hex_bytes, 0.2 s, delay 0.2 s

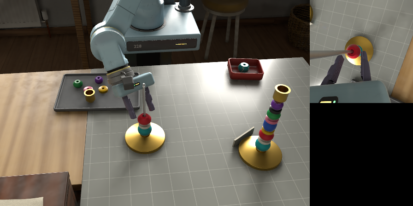R -51 563 582, 34 79 -51, -84 0 -54, 45. Camera 656, 0 67 74, 100 0 0

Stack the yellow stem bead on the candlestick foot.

5868006B78A77FF72372C
